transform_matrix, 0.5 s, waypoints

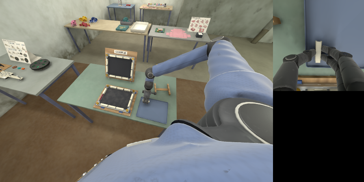R 559 -333 27, -2 2 -100, -78 62 2, 14, tips 0 -19 177, 15 17 178, -15 17 178. Base. Camera 125 -37 872, 56 -23 -80, -39 -92 0
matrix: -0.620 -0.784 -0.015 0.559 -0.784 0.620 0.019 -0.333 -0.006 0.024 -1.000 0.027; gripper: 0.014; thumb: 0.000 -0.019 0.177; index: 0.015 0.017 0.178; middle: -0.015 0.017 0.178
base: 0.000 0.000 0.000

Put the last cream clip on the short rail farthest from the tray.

matrix: -0.613 -0.790 -0.019 0.560 -0.790 0.613 0.021 -0.330 -0.006 0.028 -1.000 0.042; gripper: 0.000; thumb: 0.000 -0.007 0.172; index: 0.015 0.008 0.175; middle: -0.015 0.010 0.175
